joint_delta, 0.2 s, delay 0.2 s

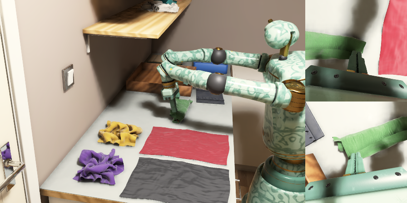R joints 111 5 -95 42 153 -127 92, 623 -87 72, -26 3 -97, 16 99 -1, 2. L joints 112 5 -102 45 154 -124 73, 617 89 62, -25 3 -97, 17 99 -1, 2. Torso joints 193. Base. Camera 466 1579 740, 16 -91 -39, -98 -19 3

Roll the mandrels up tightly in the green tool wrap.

R492496508491486501496501 L496493501485499497493501 B500500500
